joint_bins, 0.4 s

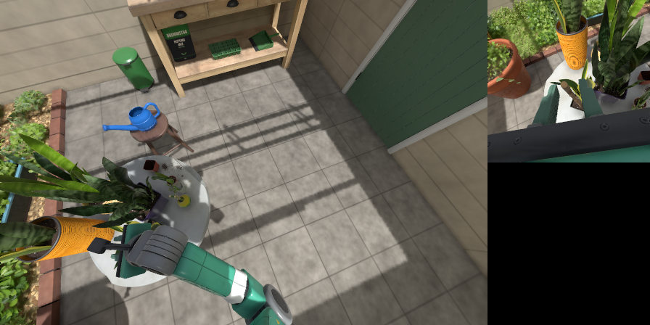R joints 84 16 -129 142 48 -83 149, 183 343 1023, -8 81 -58, 99 13 4, 31. Torso joints 313. Camera 256 3 1521, 36 2 -93, 5 -100 0

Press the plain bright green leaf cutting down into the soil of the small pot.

118 125 128 119 121 137 127 58 127
